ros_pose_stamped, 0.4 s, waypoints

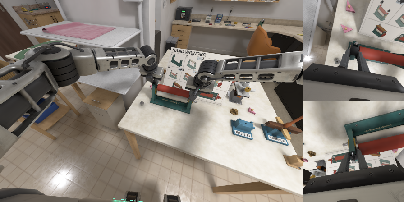R 545 -197 149, 41 -12 -91, 29 96 0, 24. L 613 24 164, 40 -13 -91, -28 -96 2, 24. Base. Head 4 48. Camera 119 6 542, 67 5 -74, 7 -100 0
right_pose: {position: {x: 0.5450, y: -0.1972, z: 0.1488}, orientation: {x: 0.142, y: 0.966, z: -0.030, w: 0.214}}
right_gripper: {position: 0.0240}
left_pose: {position: {x: 0.6134, y: 0.0236, z: 0.1641}, orientation: {x: 0.967, y: -0.138, z: 0.212, w: 0.038}}
left_gripper: {position: 0.0240}
base: {forward: 0.0000, left: 0.0000, turn_left: 0.000}
head: {pan: 0.071, tilt: 0.837}

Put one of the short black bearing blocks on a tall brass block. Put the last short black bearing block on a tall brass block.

right_pose: {position: {x: 0.5443, y: -0.1975, z: 0.1490}, orientation: {x: 0.143, y: 0.966, z: -0.031, w: 0.214}}
right_gripper: {position: 0.0000}
left_pose: {position: {x: 0.6133, y: 0.0245, z: 0.1550}, orientation: {x: 0.967, y: -0.138, z: 0.212, w: 0.038}}
left_gripper: {position: 0.0002}
base: {forward: -0.0001, left: 0.0000, turn_left: 0.000}
